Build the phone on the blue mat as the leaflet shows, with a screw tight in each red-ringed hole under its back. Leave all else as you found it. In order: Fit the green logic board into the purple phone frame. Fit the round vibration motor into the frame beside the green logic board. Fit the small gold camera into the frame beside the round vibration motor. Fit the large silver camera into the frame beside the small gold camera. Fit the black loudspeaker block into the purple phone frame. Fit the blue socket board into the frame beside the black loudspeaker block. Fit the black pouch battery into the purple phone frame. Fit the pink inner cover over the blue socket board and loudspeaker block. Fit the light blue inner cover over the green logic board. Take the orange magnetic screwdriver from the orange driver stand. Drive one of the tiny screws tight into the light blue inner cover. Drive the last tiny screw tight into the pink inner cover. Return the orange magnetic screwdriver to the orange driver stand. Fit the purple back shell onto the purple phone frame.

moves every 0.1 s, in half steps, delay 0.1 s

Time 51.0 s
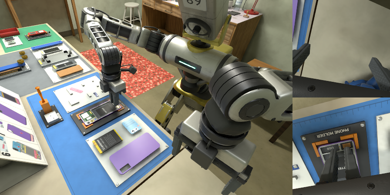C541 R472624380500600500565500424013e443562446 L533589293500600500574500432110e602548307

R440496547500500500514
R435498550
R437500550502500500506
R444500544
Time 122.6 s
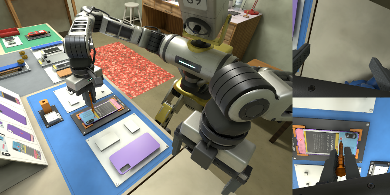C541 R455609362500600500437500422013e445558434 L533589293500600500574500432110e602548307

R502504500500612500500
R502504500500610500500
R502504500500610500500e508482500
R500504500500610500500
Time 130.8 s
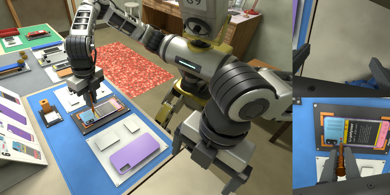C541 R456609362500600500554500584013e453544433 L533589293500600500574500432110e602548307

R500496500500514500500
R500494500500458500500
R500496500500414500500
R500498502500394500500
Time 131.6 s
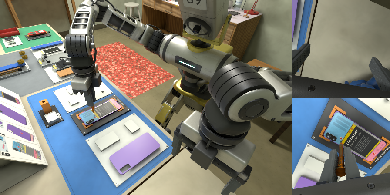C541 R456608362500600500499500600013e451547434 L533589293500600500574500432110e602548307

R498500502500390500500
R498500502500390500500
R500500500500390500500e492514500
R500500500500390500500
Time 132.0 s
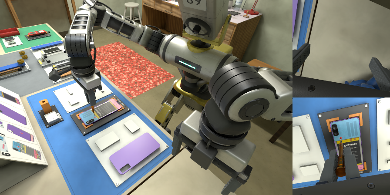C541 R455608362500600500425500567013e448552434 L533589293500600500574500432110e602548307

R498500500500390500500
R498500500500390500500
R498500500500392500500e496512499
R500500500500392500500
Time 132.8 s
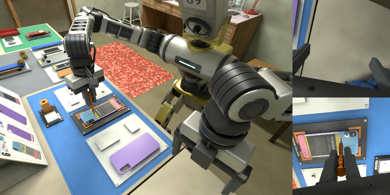C541 R455608362500600500441500419013e445559433 L533589293500600500574500432110e602548307

R500500500500390500500
R500500498500390500500
R500500498502392500500e499508496
R502500498502392500500
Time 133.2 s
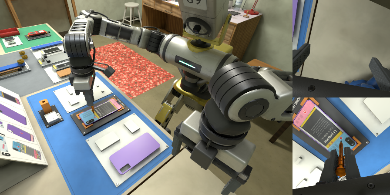C541 R455608362500600500521500402013e444562433 L533589293500600500574500432110e602548307

R502500498500390500500
R500502500500390500500
R500502500500398500500e498508498
R502502500500436500500
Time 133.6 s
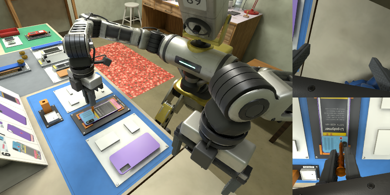C541 R455608362500600500587500450013e443565432 L533589293500600500574500432110e602548307

hold
R500500500500496500500
hold
hold
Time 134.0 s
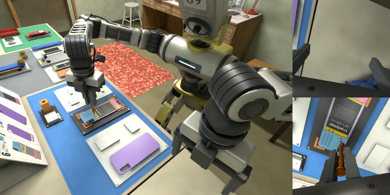C541 R455609362500600500597500477013e443565432 L533589293500600500574500432110e602548307

R500502500
R500504500
R500506500
R500506500
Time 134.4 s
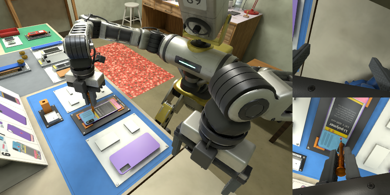C541 R455609362500600500597500477013e443565432 L533589293500600500574500432110e602548307

hold
hold
R500504500500546500500
R498504500500594500500
R498504500500610500500e503488505
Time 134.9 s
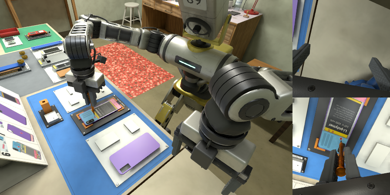C541 R455609362500600500593500463013e443565432 L533589293500600500574500432110e602548307

R498504502500610500500
R500504502500610500500
R500504502500612500500
R500504502500612500500e503486504
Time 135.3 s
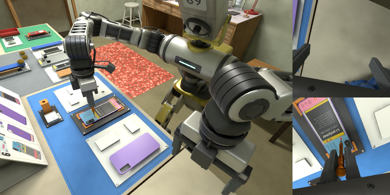C541 R455609362500600500536500407013e444563433 L533589293500600500574500432110e602548307

R500504502500610500500
R500504502500610500500
R500504502500610498500e505486503
R500504502500610498500
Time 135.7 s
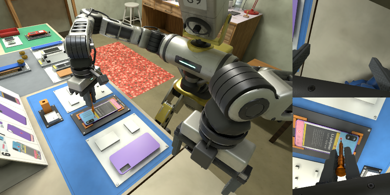C541 R455609362499600500455500411013e445560433 L533589293500600500574500432110e602548307

R502504500500610500500
R502504500502610500500
R502504500500612500500e508482500
R502504502500612500500
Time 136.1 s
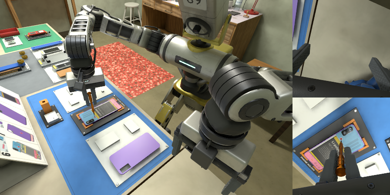C541 R455609362500600500404500474013e446557434 L533589293500600500574500432110e602548307

R502504502500610500500
R500504500500610500500
R500504500502610498500e510480498
R500504500500610498500
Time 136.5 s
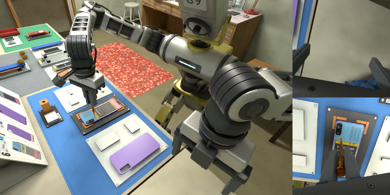C541 R455609362499600500416500554013e447554434 L533589293500600500574500432110e602548307

R502504498500610500500
R502504498502610500500
R500504498502612500500
R500504500500612500500e514476497
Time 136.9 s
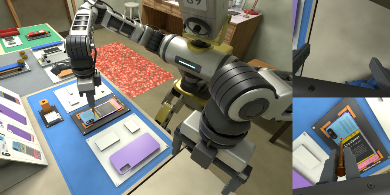C541 R456609362500600500484500599013e449550434 L533589293500600500574500432110e602548307

R500504500500610500500
R500504500500610500500
R500504500500602500500
R500504500502564500500
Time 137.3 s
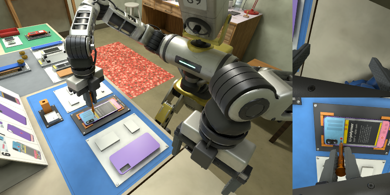C541 R456609362500600499563501578013e452545433 L533589293500600500574500432110e602548307

hold
R500504500500504500500
hold
hold
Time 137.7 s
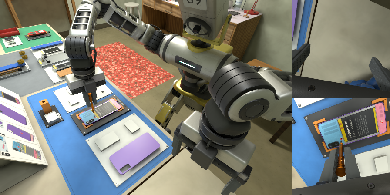C541 R456609361500600500582500557013e453543433 L533589293500600500574500432110e602548307

R498500500
R498496500
R490488500
R482480500500496500500
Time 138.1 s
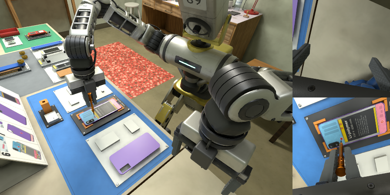C541 R455609362500600500582500557013e453543433 L533589293500600500574500432110e602548307

R479484498500476500500
R479490498500452500500
R471494498500428500500
R465496499500408500500e487520498
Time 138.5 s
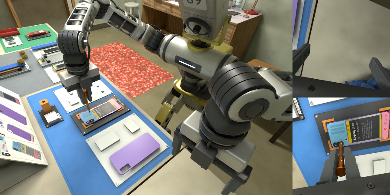C541 R451606361500600500570500571013e452545433 L533589293500600500574500432110e602548307

R463498499500400500500e489520496
R463498497500400500500e489522496
R461500498500398500500e489522494
R461500498500398500500
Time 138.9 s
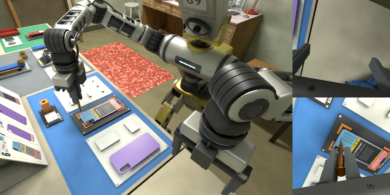C541 R443605361500600500505500600013e450549433 L533589293500600500574500432110e602548307

R461500498500398502500
R461500498500398502500
R463500497500398500500
R463500497500398500500
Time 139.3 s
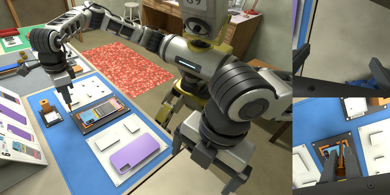C541 R434605360500600500434500575013e448554431 L533589293500600500574500432110e602548307

R461500498500398500500
R461500498500398500500e500510488
R461502498500398500500
R463500497500402500500
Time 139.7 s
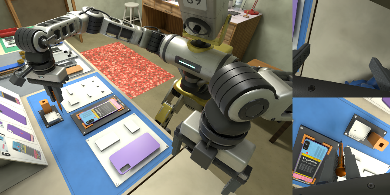C541 R427605360500600500401500517013e447558428 L533589293500600500574500432110e602548307

R465502497500412500500
R471504498500424500500
R479504498500444500500
R487504498498464500500
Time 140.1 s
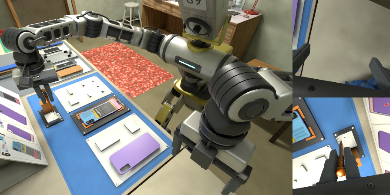C541 R418605360500600500418500443013e447561425 L533589293500600500574500432110e602548307

R494506499498482500500
R498508500500494500500
R500506500
hold
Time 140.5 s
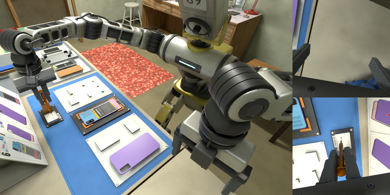C541 R416607359500600500429500430013e446562424 L533589293500600500574500432110e602548307

hold
R500504500
R500508500
R500508500
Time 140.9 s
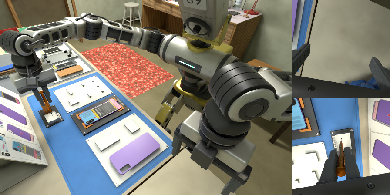C541 R416608359500600500428500430013e446563424 L533589293500600500574500432110e602548307

R500506500
R500504500
hold
R500496500
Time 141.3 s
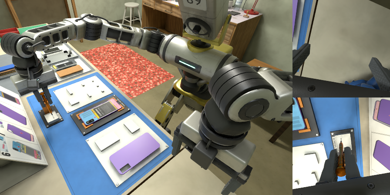C541 R416609359500600500428500430013e446563425 L533589293500600500574500432110e602548307

R500492500
R500490500
R500490500
hold
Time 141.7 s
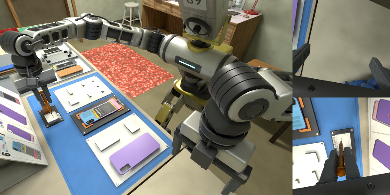C541 R416607359500600500428500430013e446563424 L533589293500600500574500432110e602548307

hold
hold
R520494506500476500500
R540490514500450500500
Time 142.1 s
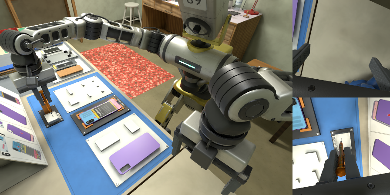C541 R417607359500600500430500429013e446562424 L533589293500600500574500432110e602548307

R558490523500428500500e493486544
R571494526502412500500
R577496529502404500500
R579498529500400498500
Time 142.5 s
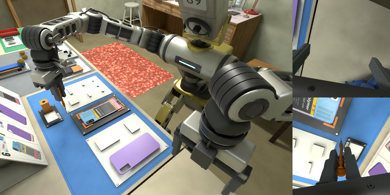C541 R430605364499600500482500402013e445560433 L533589293500600500574500432110e602548307

R579500529500400498500
R581500528502402498500
R581500528502402498500e498502521
R579502529502402500500e500498518
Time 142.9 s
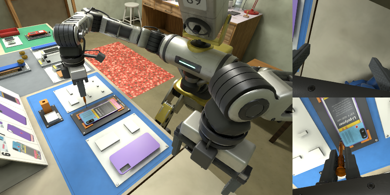C541 R448605371500600500555500416013e443562441 L533589293500600500574500432110e602548307

R579502529500402500500e498502513
R577504529500404498500e498506509
R568506525502414498500e498506502
R557508521502428500500e500502498
